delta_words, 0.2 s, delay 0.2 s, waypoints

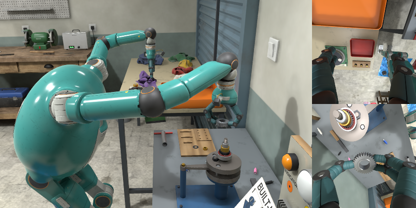R 235 469 918, 0 100 1, -87 -1 50, 37, tips 0 -27 129, 12 26 130, -12 27 131. L -38 473 1639, 1 100 0, 1 -1 -100, 126, tips 0 75 145, 12 -74 147, -12 -74 147. Base. Camera 726, -1 38 92, 100 2 0

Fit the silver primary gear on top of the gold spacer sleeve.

R left 6 up 16 near 59 tipaway 0 close 14t500508497i500492497m500493498 L right 0 tipaway 0 B500500500
